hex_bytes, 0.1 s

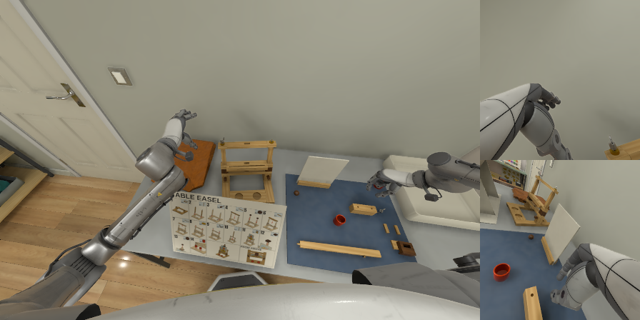R 568 671 359, -10 99 -7, -62 0 79, 10, tips 15 32 134, 16 69 135, 7 47 80, -11 44 71. L -175 462 507, 30 72 63, 14 62 -77, 104, tips 9 10 133, 25 -112 135, 6 -113 135, -11 -113 131. Base. Camera 825, 0 78 62, 100 0 0

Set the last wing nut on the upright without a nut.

72571889E7FA79C88EE7E800800800800800800800800800800800800800800800800800800000800800800800800800800800800800800800800800800
